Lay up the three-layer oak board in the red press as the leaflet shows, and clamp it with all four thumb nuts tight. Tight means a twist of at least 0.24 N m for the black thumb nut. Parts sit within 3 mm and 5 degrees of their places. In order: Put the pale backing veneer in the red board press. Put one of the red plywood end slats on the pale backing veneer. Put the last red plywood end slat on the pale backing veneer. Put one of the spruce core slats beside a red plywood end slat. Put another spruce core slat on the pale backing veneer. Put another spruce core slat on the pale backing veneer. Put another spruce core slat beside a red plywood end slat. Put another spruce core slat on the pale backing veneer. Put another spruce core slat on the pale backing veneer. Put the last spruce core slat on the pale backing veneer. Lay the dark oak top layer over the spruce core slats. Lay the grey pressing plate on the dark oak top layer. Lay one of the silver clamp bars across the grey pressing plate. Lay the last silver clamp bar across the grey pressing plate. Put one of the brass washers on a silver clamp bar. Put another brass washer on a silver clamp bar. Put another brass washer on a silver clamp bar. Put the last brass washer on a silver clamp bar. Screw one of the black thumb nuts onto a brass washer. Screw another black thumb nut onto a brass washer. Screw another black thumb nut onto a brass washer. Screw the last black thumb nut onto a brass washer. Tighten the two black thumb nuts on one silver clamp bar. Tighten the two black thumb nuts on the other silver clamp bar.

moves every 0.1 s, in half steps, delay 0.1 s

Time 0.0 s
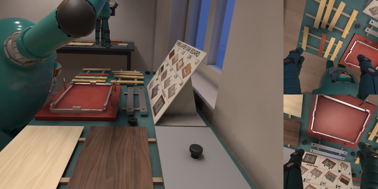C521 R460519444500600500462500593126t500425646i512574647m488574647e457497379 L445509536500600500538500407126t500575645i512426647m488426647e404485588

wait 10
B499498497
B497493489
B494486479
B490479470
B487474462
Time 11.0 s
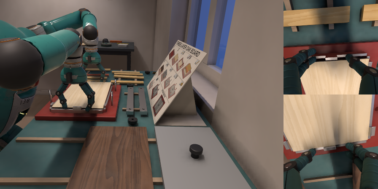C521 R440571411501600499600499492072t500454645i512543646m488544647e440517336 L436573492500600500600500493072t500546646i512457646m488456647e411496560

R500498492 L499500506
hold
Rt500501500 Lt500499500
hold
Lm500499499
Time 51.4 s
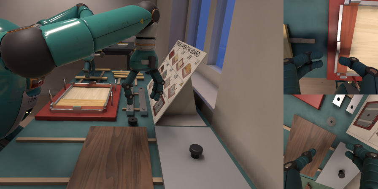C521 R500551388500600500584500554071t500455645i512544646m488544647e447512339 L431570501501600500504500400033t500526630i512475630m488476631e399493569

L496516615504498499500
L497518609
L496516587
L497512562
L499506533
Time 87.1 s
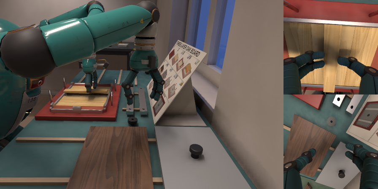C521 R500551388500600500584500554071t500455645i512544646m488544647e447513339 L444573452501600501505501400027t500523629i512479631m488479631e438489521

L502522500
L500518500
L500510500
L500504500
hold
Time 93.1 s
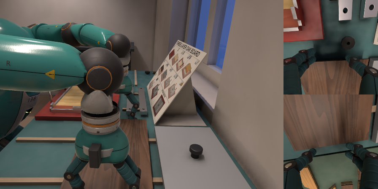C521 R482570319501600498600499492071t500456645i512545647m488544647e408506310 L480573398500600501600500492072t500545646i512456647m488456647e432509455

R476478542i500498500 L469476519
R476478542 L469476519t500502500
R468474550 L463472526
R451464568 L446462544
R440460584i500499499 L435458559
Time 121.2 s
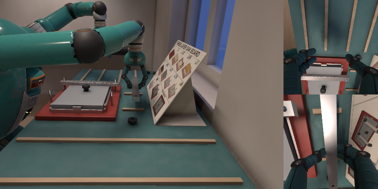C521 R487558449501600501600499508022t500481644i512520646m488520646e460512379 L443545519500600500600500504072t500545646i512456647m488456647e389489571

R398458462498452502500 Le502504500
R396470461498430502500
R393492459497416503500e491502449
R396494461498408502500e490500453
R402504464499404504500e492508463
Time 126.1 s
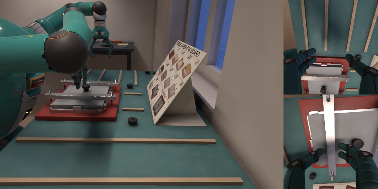C521 R439555429500600501496499600036t500473645i512526647m488526647e456515358 L443545519500600500600500504072t500545646i512456647m488456647e389489571

hold
B500501499
B499504496
B498509492
B498513488
B498517484
B497521481
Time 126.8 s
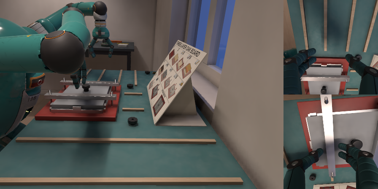C521 R437555431500600501500499600036t500473645i512526647m488526647e452515359 L444545521500600500600500501072t500545646i512456647m488456647e393489575

B496524478
B495527474
B495530471
B495532470
B495534468
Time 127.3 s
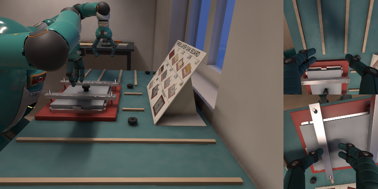C521 R431555438500600501510499599036t500473645i512526647m488526647e439515365 L448545526500600500600500490072t500545646i512456647m488456647e402489585

B495536466
B494537465
B494538465
B494538465
B495537465
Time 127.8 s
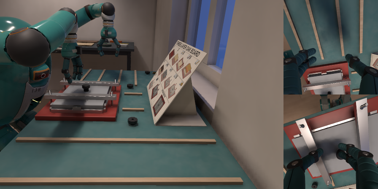C521 R426555446500600501522499598036t500473645i512526647m488526647e424515374 L453545532500600500598500479072t500545646i512456647m488456647e416489597

R502500500 B495535466
B495534468
B495532470
B495529472
B496527475
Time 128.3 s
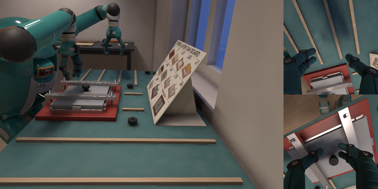C521 R422555456500600501535499594036t500473645i512526647m488526647e411515384 L460545538500600500594500466072t500545646i512456647m488456647e430489606

B496524478
B497520481
B497516485
B498512489
B499507493
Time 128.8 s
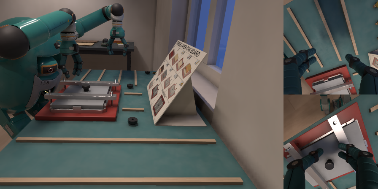C521 R420555461500600501541499591036t500473645i512526647m488526647e404515390 L464545540500600500592500460072t500545646i512456647m488456647e439489611

B499503496
hold
hold
hold
hold
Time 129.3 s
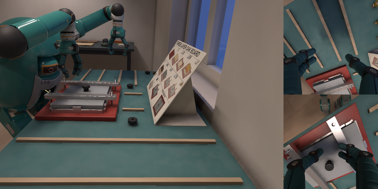C521 R420555462500600501542499591036t500473645i512526647m488526647e403515390 L464545540500600500591500459072t500545646i512456647m488456647e439489611

R501470494500496500500e489466494 L504474499500502500500t500495494i500506491m500506491
R502444479500488500500e475444487 L514454497500508500500t500491489i500512484m500512484
R503454438500466500500 L547488490500526500500t500489485i500511486m500511486e522502479
R506478394500440500500 L582534482500542500500t500490489i500510492m500510492e538512467
R507494372498428500500 L600560481500550500500i500510497m500510497
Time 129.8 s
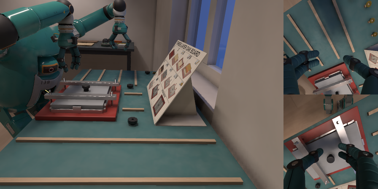C521 R420546453500600501523499597036t500473645i512526647m488526647e392510382 L471542539500600500585500447048t500534633i512469632m488469632e444490606

R505494370498424498500 L600562481500552500500i500506499m500506499
R504494374498426498500 L597562483500552498500t500497500i500505500m500506500
R504494376498428500500 L596560482500550498500t500494500i500504500
R507496378496428501500 L596562482500548498500t500495500i500500499m500500499e541524444
R507496378496426501500 L596562482500550498500t500499500i500502500m500501500e538526441
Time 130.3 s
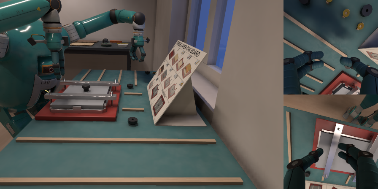C521 R422545414500600501450499587036t500473645i512526647m488526647e367513370 L501560534499600500546501411030t500525630i512478630m488478631e456496592

R506496376498426500500 L595560484499550496500i500501500m500501500
R504496376498426498500 L594560482499550496500t500499499i500503500m500503499
R504496395496438499500 L581552485500542498500t500499500i500500501m500501500
R504496421496452501500 L561538489500530498500t500497499i500502499m500502499
R501498457498472500500 L533520493500518498500t500499500i500500499m500500501
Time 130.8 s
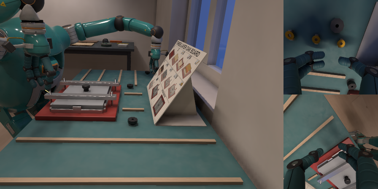C521 R423543386500600500411500546036t500473645i512526647m488526647e356512368 L522574530499600500510500400028t500525629i512479631m488480630e465507575

R501500485 L512508497t500498500i500499500m500499500
L502500500i500499501
hold
hold
hold
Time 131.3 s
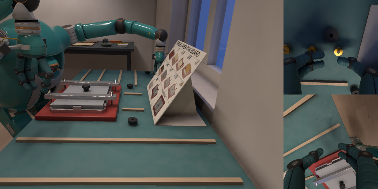C521 R423543383500600500408500539036t500473645i512526647m488526647e355512368 L525576529499600500504500400027t500522629i512479631m488479630e466508573

L504516481
L509532463500500498500
L506540470
L501536487
L500522498
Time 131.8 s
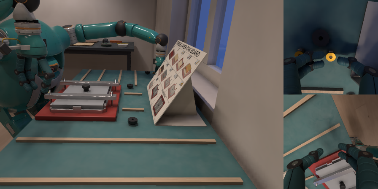C521 R423543383500600500408500539036t500473645i512526647m488526647e355512368 L526584524500600500504500400027t500522629i512479631m488479630e467512568

L500508502
hold
hold
Lt500496500i500504500m500504500
Lt500490500i500505500m500510500
Lt500493500i500505499
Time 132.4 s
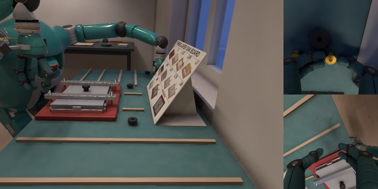C521 R423543383500600500408500539036t500473645i512526647m488526647e355512368 L526584524500600500504500400020t500518629i512482631m488482630e467512568

Lt500497500i500505500m500505500
Lt500504500i500505500m500499500
Li500505500m500499499
Lt500499498i500500499m500503498
Lt500497498
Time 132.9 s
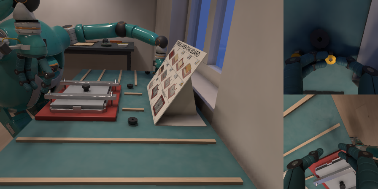C521 R423543383500600500408500539036t500473645i512526647m488526647e355512368 L526584524500600500504500400016t500519629i512487630m488485630e467512569

L500500500t500497499i500499499m500504499
L499494504
L499486513
L496474521
L485466526
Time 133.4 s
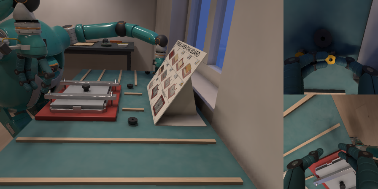C521 R423543383500600500408500539036t500473645i512526647m488526647e355512368 L526581526501600500504500400015t500518629i512486630m488486630e467511571

L453466518
L420468507e473456565
L396468500
L385468498
L381468497t500498500i500501500
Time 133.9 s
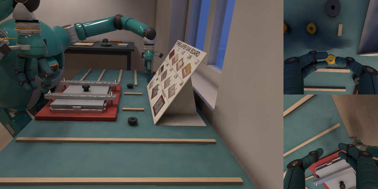C521 R423543383500600500408500539036t500473645i512526647m488526647e355512368 L500571529501600500504500400015t500518629i512486630m488486630e459500588

L381470497m500503499
L380470495t500497499e471474537
L381470491i500501500m500504499
L383474478
L386480463t500497499i500502500
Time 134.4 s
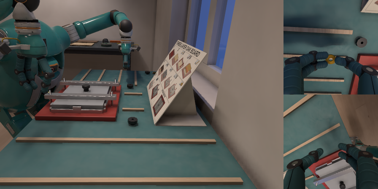C521 R423543383500600500408500539036t500473645i512526647m488526647e355512368 L471564526501600499504499400014t500517629i512487630m488486631e452494598

L390488446502500502500m500504498
L396494434e522472432
L402498425e524468413
L406500422e522470401
L405500420498500502500e516472392
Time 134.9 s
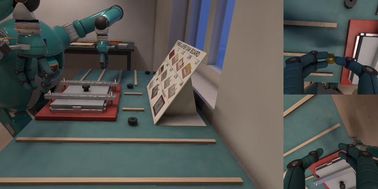C521 R423543383500600500408500539036t500473645i512526647m488526647e355512368 L443562508501600501504501400013t500517630i512488630m488487631e457487578

L405500420e508474384
L412500414e500478375
L421500406e489482371
L434500400t500496498e479490374
L446500393m500504498e474500379
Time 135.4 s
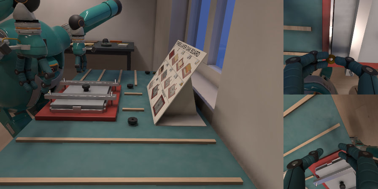C521 R423544383500600500408500539036t500473645i512526647m488526647e355513368 L420562483501600501504501400013t500517630i512488630m488487631e456481544

L459498386e468506386
L469500382e463514393
L475500381e458520401
L478500380e453524406
L478500380498500500500e445528407
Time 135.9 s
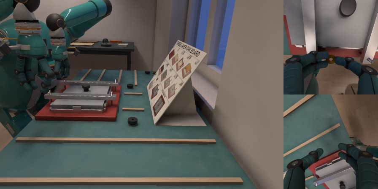C521 R423543383500600500408500539036t500473645i512526647m488526647e355512368 L410562447500600501505501400013t500517630i512488630m488487631e445485514

L480500386
L484500407498500500500
L490500435
L497498466
hold
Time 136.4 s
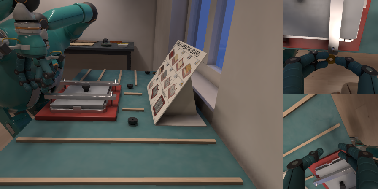C521 R423543383500600500408500539036t500473645i512526647m488526647e355512368 L406562429500600501505501400013t500517630i512488630m488487631e432492497

Lt500497499m500504499
hold
L502502500
L510506500
L519512502
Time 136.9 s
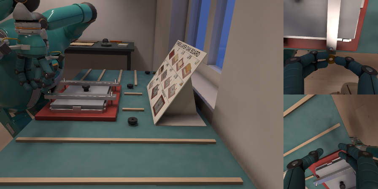C521 R423543383500600500408500539036t500473645i512526647m488526647e355512368 L407563428500600500505500400013t500517630i512488630m488487631e433492498

L519514502
L512514499
L508512498
L504508501
L498504502
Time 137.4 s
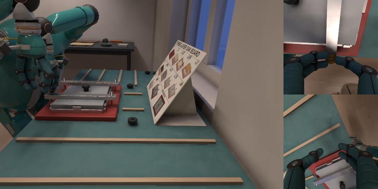C521 R423543383500600500408500539036t500473645i512526647m488526647e355512368 L410566429500600500505500400013t500517630i512488630m488487631e435494498

hold
L498500498
L499500496
L500502498
L500504502
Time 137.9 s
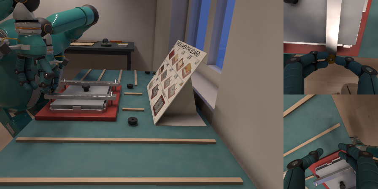C521 R423543383500600500408500539036t500473645i512526647m488526647e355512368 L410566429500600500505500400013t500517630i512488630m488487631e434494498

hold
hold
hold
L500506500t500499499i500500499m500502499
L500512500t500501500i500501500m500501500
L500512500t500502500i500498500m500498500
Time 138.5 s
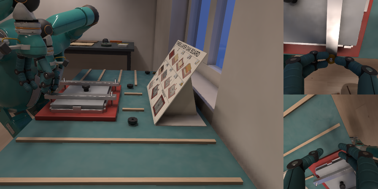C521 R423543383500600500408500539036t500473645i512526647m488526647e355512368 L410568429500600500505500400013t500517630i512488630m488487631e435495498

L500508500t500503500i500497500m500497500
Lt500504500i500495500m500495500
L500496500t500505500i500493501m500493500
L505462503t500503500i500494501
L513432514t500501499
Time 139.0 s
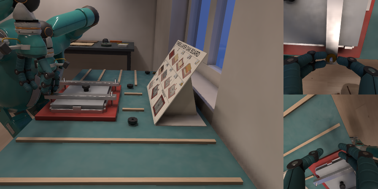C521 R423543383500600500408500539036t500473645i512526647m488526647e355512368 L410566429500600500505500400025t500523630i512481630m488480631e435494498

L544446544m500499499
L575478574
L593496589i500499500e571484591
L593500591t500499500e563488595
L591500591e556494599
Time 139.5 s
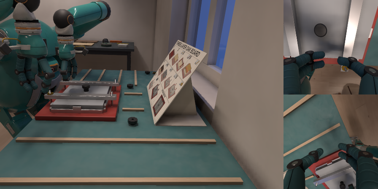C521 R424543383500600500408500539036t500473645i512526647m488526647e355512368 L430558448500600499505499400026t500523629i512479631m488479630e450488519

L591500589
L591500589
L591500589
L591500591
L591500591e516506595
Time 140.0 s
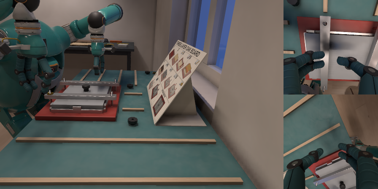C521 R423543383500600500408500539036t500473645i512526647m488526647e355512368 L455558473500600500505500400026t500522629i512479631m488479630e461489547

L591500589e509506590
L590498587e504508585
L593500589
L593502591
L591508589
